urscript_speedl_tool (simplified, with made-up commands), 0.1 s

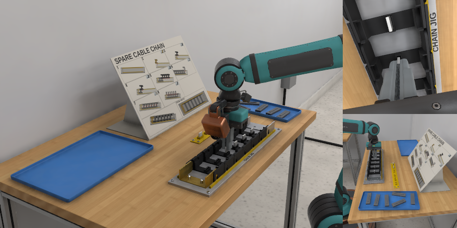R 159 608 1262, 0 100 0, 84 0 -55, 3. Camera 1504, -1 37 93, 100 2 0

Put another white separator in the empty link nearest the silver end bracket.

speedl(in_tool([0.000, -0.002, 0.022, 0.00, 0.00, 0.00]), a=5)
rq_move(255)
